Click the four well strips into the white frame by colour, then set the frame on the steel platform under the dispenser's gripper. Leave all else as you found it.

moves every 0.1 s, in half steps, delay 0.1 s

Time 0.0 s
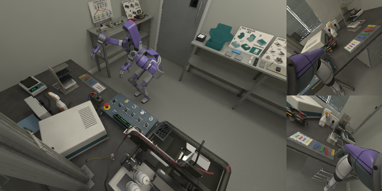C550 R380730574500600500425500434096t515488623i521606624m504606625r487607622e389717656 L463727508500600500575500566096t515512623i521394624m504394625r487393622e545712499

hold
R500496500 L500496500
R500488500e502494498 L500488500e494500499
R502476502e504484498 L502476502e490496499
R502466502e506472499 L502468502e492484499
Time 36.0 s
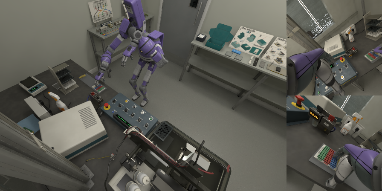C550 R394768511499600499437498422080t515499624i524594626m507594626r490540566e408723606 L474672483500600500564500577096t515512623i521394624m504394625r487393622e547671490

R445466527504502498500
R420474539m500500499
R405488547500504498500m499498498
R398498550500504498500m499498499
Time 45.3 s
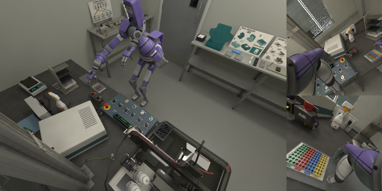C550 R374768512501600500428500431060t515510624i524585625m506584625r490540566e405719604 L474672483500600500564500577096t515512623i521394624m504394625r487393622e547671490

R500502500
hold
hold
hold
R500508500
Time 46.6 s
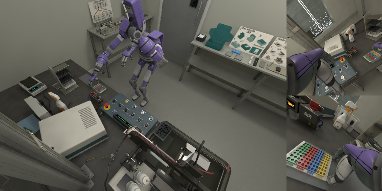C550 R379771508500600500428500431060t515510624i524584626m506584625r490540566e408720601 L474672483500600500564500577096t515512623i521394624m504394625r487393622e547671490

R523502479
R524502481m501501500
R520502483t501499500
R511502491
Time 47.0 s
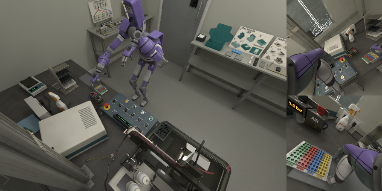C550 R384771504500600500428500430060t515510624i524584626m506584625r490540566e410720597 L474672483500600500564500577096t515512623i521394624m504394625r487393622e547671490

hold
hold
R500484500t501497500i500503500m500503501
R504470498500498500500t501490500i500510500m500510501
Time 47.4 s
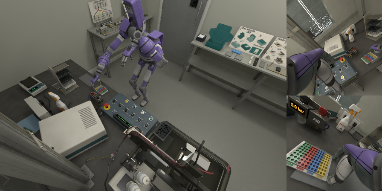C550 R385771503500600500428500430061t515509624i523584626m507585625r490540566e411720596 L474672483500600500564500577096t515512623i521394624m504394625r487393622e547671490

R520464483500494500500t500485500i500515500m500514500
R544472464500490500500t500486500i500513500m500514499
R564482447500488500500i500508499
R575492440500486500500i500503500
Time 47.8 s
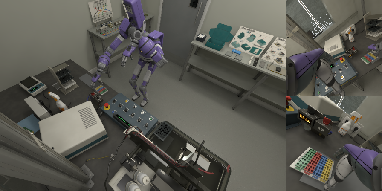C550 R391765498500600500432500427093t515492624i524601626m507601625r490540566e411719594 L474672483500600500564500577096t515512623i521394624m504394625r487393622e547671490

R573500442500488500500
R568502447500492500500e536488451
R547510462e528490464
R527516478
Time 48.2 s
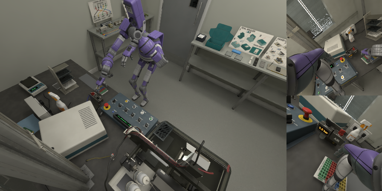C550 R406765486500600500438500422096t515492624i524603625m507603625r490540566e420717581 L474672483500600500564500577096t515512623i521394624m504394625r487393622e547671490

R509514493
R502504498
hold
hold
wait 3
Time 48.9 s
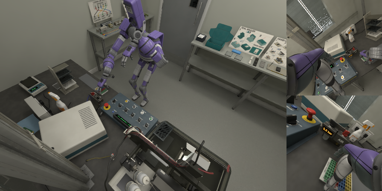C550 R407767485500600500437500422096t515492624i524603625m507603625r490540566e421717580 L474672483500600500564500577096t515512623i521394624m504394625r487393622e547671490

R500512500
R500524500500502500500
R500530500
R500526500
R500516500
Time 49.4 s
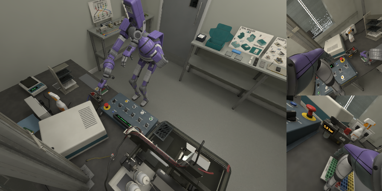C550 R407771485500600500437500423096t515491624i524603625m507603625r490540566e423718580 L474672483500600500564500577096t515512623i521394624m504394625r487393622e547671490

R500506500
hold
Rt500503500i500498500m500497500
Rt500509500i500493500m500491500
Rt500511500i500489500m500488500
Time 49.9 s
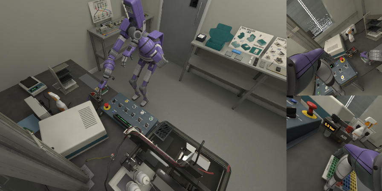C550 R407773485500600500437500423094t515492624i524602626m507602625r490540566e423718580 L474672483500600500564500577096t515512623i521394624m504394625r487393622e547671490

Rt500505501i500498500m500497500
Rt500512502i500497501m499496501r500501498
Rt500521502i499494502m499493501r500500497
Rt500522501i499491502m500490500r500500497
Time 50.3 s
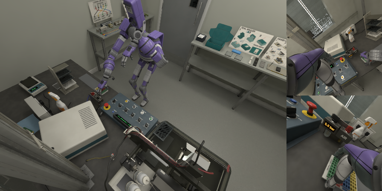C550 R407773485500600500437500423082t515499625i524596626m507596625r490540565e423718580 L474672483500600500564500577096t515512623i521394624m504394625r487393622e547671490

R500500500i499489501m500489499r500500497
Rr500500497
Ri500490501r500500497
Rr500500497
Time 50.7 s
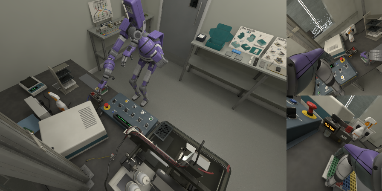C550 R407773485500600500437500423080t515500625i523596626m506595625r490540560e423718580 L474672483500600500564500577096t515512623i521394624m504394625r487393622e547671490

R500498500
R500488500r500501498
R500478500
R500470500
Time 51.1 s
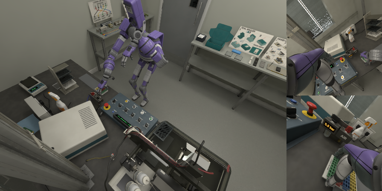C550 R407771485500600500437500423080t515500625i524596626m506596625r490541558e423718580 L474672483500600500564500577096t515512623i521394624m504394625r487393622e547671490

R500470500r500501499
R500480500
hold
Rt501520500i499490501r499501499
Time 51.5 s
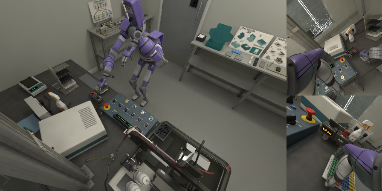C550 R407767485500600500437500423080t515500625i524596626m506596625r490542556e421717580 L474672483500600500564500577096t515512623i521394624m504394625r487393622e547671490

hold
R500496498
R500484498
R500468500
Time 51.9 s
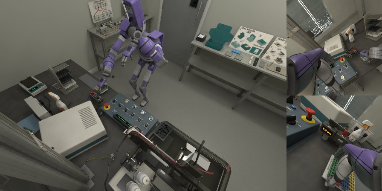C550 R407766485500600500437500423080t515500625i523595626m506595625r489543556e421717580 L474672483500600500564500577096t515512623i521394624m504394625r487393622e547671490

R500448502
R501434506500496502500
R504420518500484502500e464480517
R506414533500472502500
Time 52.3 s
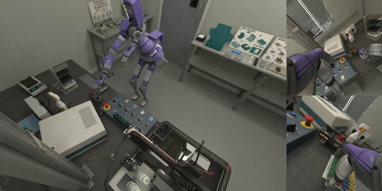C550 R407757486499600500437499422080t515500625i523595626m506595625r489543556e419715581 L474672483500600500564500577096t515512623i521394624m504394625r487393622e547671490

R510420545502466502500
R513434551502464500500
R511442553502462502500
R511450551502462502500
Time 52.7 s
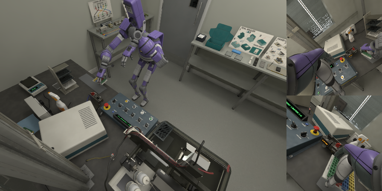C550 R410739495498600499459498409080t515500625i523595626m506595625r489543556e407712591 L474672483500600500564500577096t515512623i521394624m504394625r487393622e547671490

R510452549502462502500
R510452549500462500500
R510454547500462500500
R510454547502460502500
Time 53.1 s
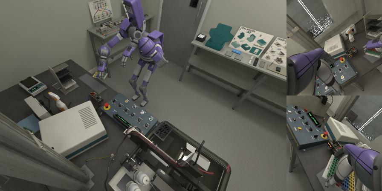C550 R411730504496600499482498402080t515500625i523595626m506595625r489543556e402710597 L474672483500600500564500577096t515512623i521394624m504394625r487393622e547671490

R510454545502462502500
R510454545500462500500
R512456547500462500500
R510456547502462502500
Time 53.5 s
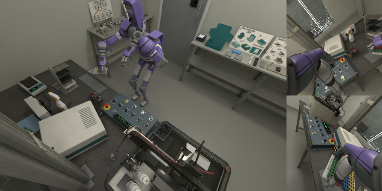C550 R414719515495600497513498401080t515500625i523595626m506595625r489543556e396706605 L474672483500600500564500577096t515512623i521394624m504394625r487393622e547671490

R510452547502462502500
R510450549500462502500
R513448553500460502500
R511446555502462502500
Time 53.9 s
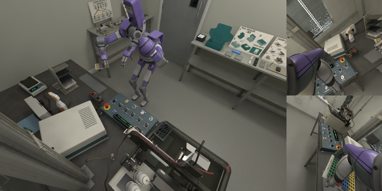C550 R416711524494600496536499407080t515500625i523595626m506595625r489543556e393702608 L474672483500600500564500577096t515512623i521394624m504394625r487393622e547671490

R512440559502462500500t499520500
R512440561502466500500
R513442557500472500500e484468518
R513448551500482500500
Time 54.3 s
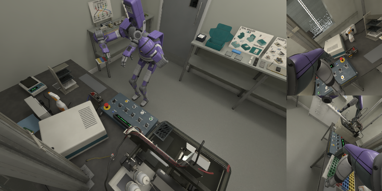C550 R418699536494600495559500419080t515500625i523595626m506595625r489543556e390697611 L474672483500600500564500577096t515512623i521394624m504394625r487393622e547671490

R509460539502490500500
R506472528
R502486514
Rt502520501
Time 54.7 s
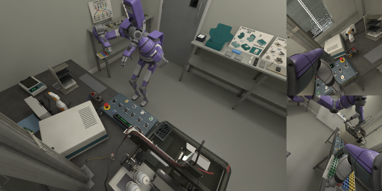C550 R420690545494600495566500425080t514500625i523595626m506595625r489543556e388691614 L474672483500600500564500577096t515512623i521394624m504394625r487393622e547671490

hold
hold
hold
hold
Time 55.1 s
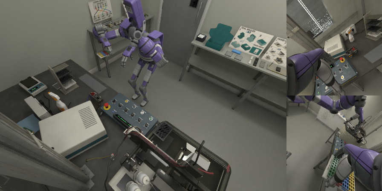C550 R420690545494600495566500425080t515500625i523595626m506595625r489543556e388691614 L474672483500600500564500577096t515512623i521394624m504394625r487393622e547671490

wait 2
B500502500
B501506501
B502509502
B503512502
B504514502
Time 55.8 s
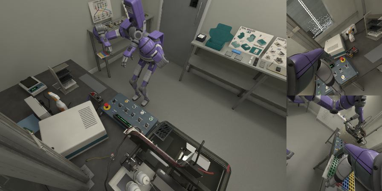C550 R422690544494600495566500425080t515500625i523595626m506595625r489543556e389691612 L475672482500600500564500577096t515512623i521394624m504394625r487393622e548671488

B504517502
B505520503
B505523504
B506525504
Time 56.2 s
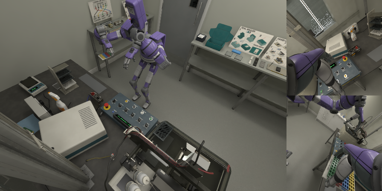C550 R427690536494600495567500426080t515500625i523595626m506595625r489543556e395691604 L481672475500600500563500577096t515512623i521394624m504394625r487393622e555671481

B506527504
Rt500520500 B507529505
B508531505
B508533505
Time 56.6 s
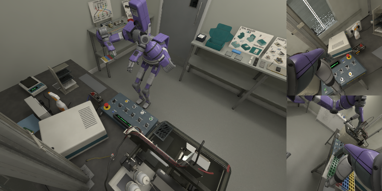C550 R434690527494600495568500426080t515500625i523595626m506595625r489543556e400691595 L489672466500600500562500578096t515512623i521394624m504394625r487393622e562671474

B508536506
B508537506
B509538506
B510539506
